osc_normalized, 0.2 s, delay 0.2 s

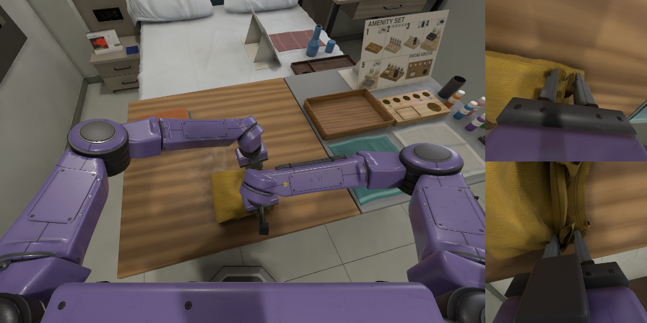R 359 -61 34, 12 -11 -99, 25 -96 14, 31. L 501 -43 34, 2 -14 -99, 25 -96 14, 31. Base. Head 0 57. Camera 120 -1 677, 54 0 -84, 0 -100 0

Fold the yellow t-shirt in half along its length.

[0.003, -0.024, 0.019, -0.115, -0.027, 0.000, 0.02, 0.003, -0.025, 0.013, -0.113, -0.028, -0.001, 0.01, 0.000, 0.000, 0.000, 0.000, 0.000]
